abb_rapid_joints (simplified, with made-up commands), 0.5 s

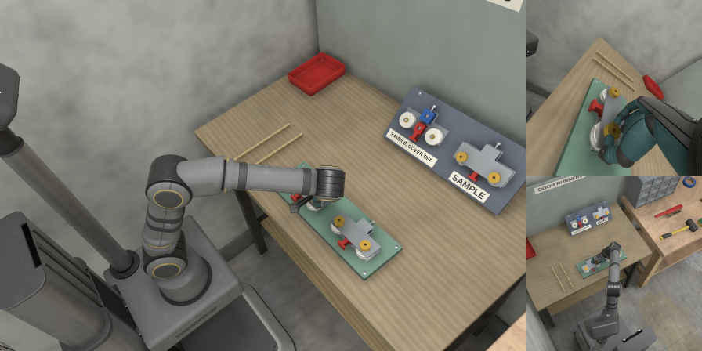R joints 22 16 -12 94 40 81 -110, 435 -113 43, 0 0 -100, 39 92 0, 10, tips 14 23 90, 15 55 91, 6 36 62. Torso joints 386. Base. Camera 102 -608 891, 25 59 -77, 80 -57 -17
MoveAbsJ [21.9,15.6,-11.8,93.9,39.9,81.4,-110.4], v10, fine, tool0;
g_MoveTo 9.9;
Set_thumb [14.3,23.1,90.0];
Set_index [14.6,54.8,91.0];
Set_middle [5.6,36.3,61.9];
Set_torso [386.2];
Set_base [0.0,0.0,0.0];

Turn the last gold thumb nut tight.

MoveAbsJ [17.1,-6.8,-8.6,120.1,27.5,37.3,-48.0], v300, fine, tool0;
g_MoveTo 0.0;
Set_thumb [16.3,44.4,79.4];
Set_index [18.6,34.7,79.1];
Set_middle [5.6,36.4,57.6];
